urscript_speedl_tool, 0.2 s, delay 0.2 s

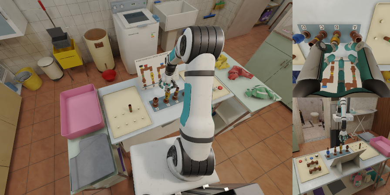R 155 752 621, 0 100 1, -85 0 52, 40, tips 0 -28 147, 27 -9 146, 17 23 146, -16 23 147, -25 -8 146. Base. Camera 978, 0 82 57, 100 0 0

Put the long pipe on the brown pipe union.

speedl(in_tool([0.185, 0.157, 0.018, 0.00, 0.00, 0.00]), a=5)
rq_move(190)
set_thumb([0.000, 0.000, 0.000])
set_index([0.000, 0.000, 0.000])
set_middle([0.000, 0.000, 0.000])
set_ring([0.000, 0.000, 0.000])
set_little([0.000, 0.000, 0.000])
set_base([0.000, 0.000, 0.00])
